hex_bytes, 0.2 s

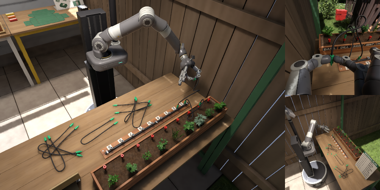R 427 862 1050, 37 43 -82, -91 -1 -42, 5, tips 0 -17 158, 30 115 164, 0 11 160, -30 116 164. Base. Camera 1873, 3 70 71, 100 -4 0

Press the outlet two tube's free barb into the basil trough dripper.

93875A93F8209227FBFFF80080D7F38007F08158007DB7E98007EE80C800800800
